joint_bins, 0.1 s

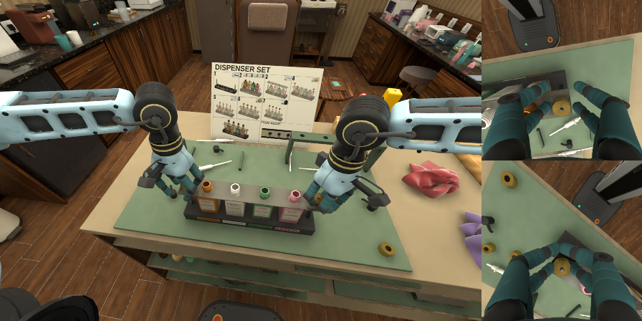R joints 129 42 -125 122 -66 76 119, 373 -159 151, -7 -6 -100, -61 79 0, 0, tips 19 -8 127, 19 4 125, -19 18 131, -19 -18 131. L joints 114 57 -109 125 -75 87 144, 369 192 152, -8 2 -100, 18 98 0, 33, tips 19 25 131, 19 -25 131, -19 -25 131, -19 25 131. Torso joints 697. Base. Camera 132 10 546, 66 9 -74, 13 -99 0

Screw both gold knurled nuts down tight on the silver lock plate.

128 128 128 128 128 128 128 0 128 128 128 128 128 128 128 128 128 128 128 128 127 128 129 128 126 130 109 37 128 130 128 128 127 128 128 127 128 128 129 128 128 128 128 128
